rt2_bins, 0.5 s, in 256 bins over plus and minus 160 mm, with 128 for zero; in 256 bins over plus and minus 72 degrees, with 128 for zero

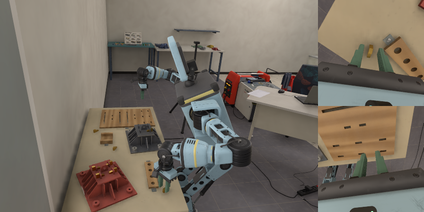R 440 -352 1011, 1 1 -100, 26 -97 -1, 22. L 264 508 885, 0 0 -100, 68 -73 0, 34. Base. Camera 320 1347 1677, -1 -92 -40, -100 -1 5

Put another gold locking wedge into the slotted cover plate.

0 128 128 128 128 128 128 204 128 128 111 128 128 128 176 128 128 128
